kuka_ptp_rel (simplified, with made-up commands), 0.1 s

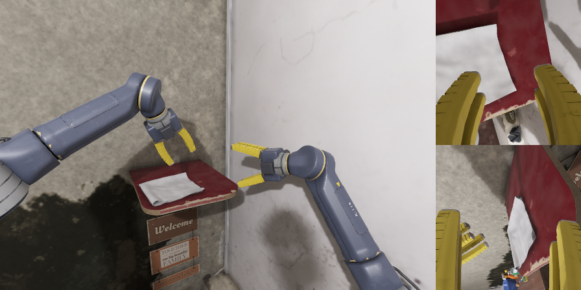R joints 60 23 -18 94 -136 78 57, 777 -138 1304, 67 72 -21, -14 -15 -98, 100. L joints 104 18 -72 65 -127 98 39, 792 52 1343, 49 -31 -82, 22 -86 45, 60. Camera 113 -9 1536, 97 -9 -24, -9 -100 0

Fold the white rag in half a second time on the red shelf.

END
